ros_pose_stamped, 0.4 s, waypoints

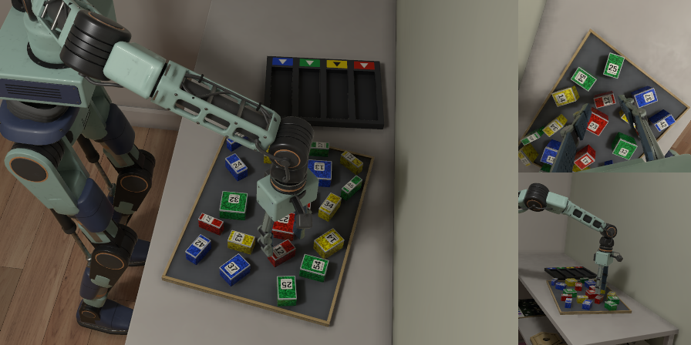R 544 -348 84, 0 0 -100, -75 -66 1, 62. Base. Camera 571 -1132 1288, -6 61 -79, 99 12 2
pose: {position: {x: 0.5439, y: -0.3477, z: 0.0837}, orientation: {x: 0.910, y: -0.414, z: -0.001, w: 0.003}}
gripper: {position: 0.0621}
base: {forward: 0.0000, left: 0.0000, turn_left: 0.000}

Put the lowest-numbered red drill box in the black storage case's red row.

pose: {position: {x: 0.5428, y: -0.3466, z: 0.0503}, orientation: {x: 0.910, y: -0.414, z: 0.001, w: 0.000}}
gripper: {position: 0.0541}
base: {forward: -0.0001, left: 0.0003, turn_left: 0.000}
